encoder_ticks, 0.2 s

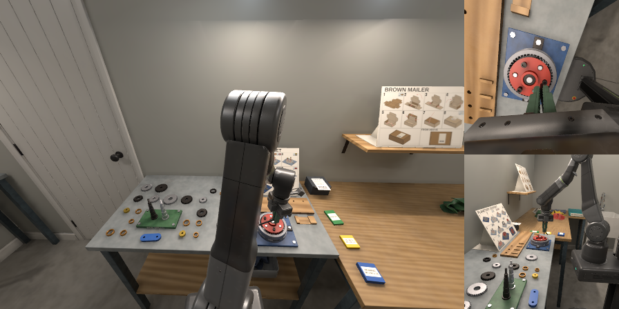R joints 29 27 105 1 48 48, 363 -243 968, 0 1 -100, -98 -21 0, 5. Torso joints 484. Base. Camera -80 -8 1552, 87 -8 -48, -9 -100 0
2382,2355,3242,2055,2598,2596,5,484,0,0,2048

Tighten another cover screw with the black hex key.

2389,2383,3186,2056,2639,2431,0,484,0,0,2048
